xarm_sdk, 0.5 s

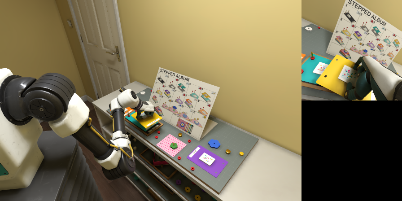R 421 -398 911, 14 8 -99, 48 -88 -1, 27, tips 16 18 107, 16 76 108, 7 45 62, -10 43 56, -22 42 51. Base. Camera -392 -430 1558, 83 -1 -56, -6 -99 -8
arm.set_servo_cartesian([421.5, -398.4, 910.9, -179.7, -9.4, 28.9])
arm.set_gripper_position(241)
arm.move_thumb(16.4, 18.1, 107.3)
arm.move_index(16.2, 75.6, 107.6)
arm.move_middle(6.7, 45.0, 62.4)
arm.move_ring(-10.5, 43.4, 55.6)
arm.move_little(-22.1, 41.8, 51.1)
base.move(0.0, 0.0, 0.0)

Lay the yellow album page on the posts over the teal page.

arm.set_servo_cartesian([486.2, -377.1, 889.3, -179.9, -15.7, 39.6])
arm.set_gripper_position(105)
arm.move_thumb(16.2, 24.9, 105.8)
arm.move_index(17.0, 69.2, 105.9)
arm.move_middle(6.7, 45.0, 62.3)
arm.move_ring(-10.7, 43.7, 55.3)
arm.move_little(-21.6, 41.7, 51.1)
base.move(0.1, 0.0, 0.0)
